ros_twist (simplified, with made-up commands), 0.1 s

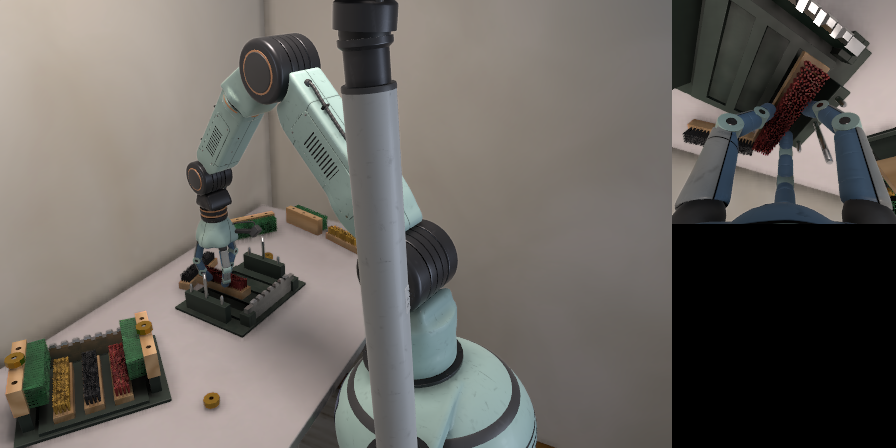R 465 -142 89, 0 -3 -100, 7 100 -3, 37, tips 0 -20 150, 25 17 150, -24 17 150. Base. Camera -214 649 714, 39 -81 -44, -90 -44 2

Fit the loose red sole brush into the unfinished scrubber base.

twist: {linear: {x: 0.002, y: 0.002, z: -0.096}, angular: {x: 0.00, y: 0.00, z: 0.00}}
gripper: {position: 0.021}
thumb: {thumb_x: 0.000, thumb_y: 0.000, thumb_z: 0.000}
index: {index_x: 0.000, index_y: 0.000, index_z: 0.000}
middle: {middle_x: 0.000, middle_y: 0.000, middle_z: 0.000}
cmd_vel: {linear: {x: 0.000, y: 0.000}, angular: {z: 0.00}}
